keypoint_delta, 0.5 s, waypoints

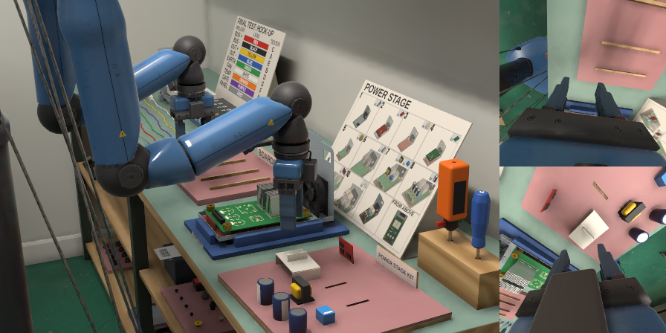R 63 584 1375, 0 100 1, -25 1 -97, 55. L -148 568 1781, 0 100 0, 93 0 36, 50. Base. Camera 704, -1 33 94, 100 3 0

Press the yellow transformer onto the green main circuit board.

R508527384456501494546498499 L500500500500500500500500500 B500500500
